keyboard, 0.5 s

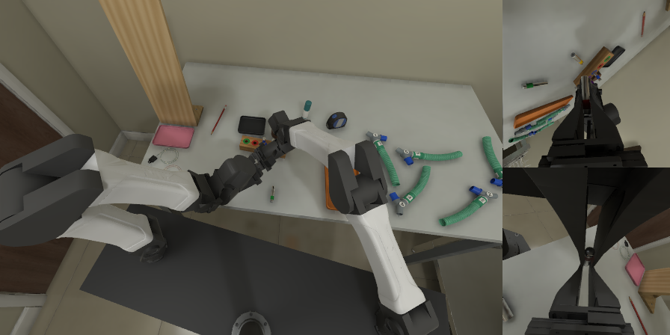R -32 633 357, -80 56 -22, -54 -50 67, 11. L -29 611 343, 40 56 73, -54 -50 68, 11. Camera 730, 0 86 51, 100 0 0

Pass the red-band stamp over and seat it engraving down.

R> a1 r3 z18 L> x10
